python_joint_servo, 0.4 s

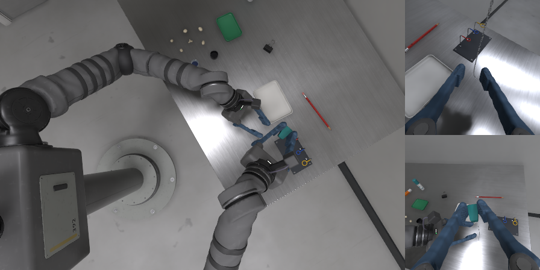R joints 77 11 -60 88 -152 78 6, 687 122 292, 62 55 -56, 66 -75 0, 19. L joints 37 35 -31 100 -145 71 -26, 674 160 81, 61 -50 -61, -64 -77 0, 32. Camera 465 86 988, 1 8 -100, 99 -12 0
right.servo_j([1.350, 0.199, -1.047, 1.533, -2.658, 1.357, 0.102])
right.gripper.move(0.019)
left.servo_j([0.642, 0.612, -0.536, 1.739, -2.527, 1.246, -0.461])
left.gripper.move(0.032)

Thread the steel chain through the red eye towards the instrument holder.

right.gripper.move(0.010)
left.servo_j([0.685, 0.561, -0.568, 1.682, -2.553, 1.243, -0.456])
left.gripper.move(0.024)
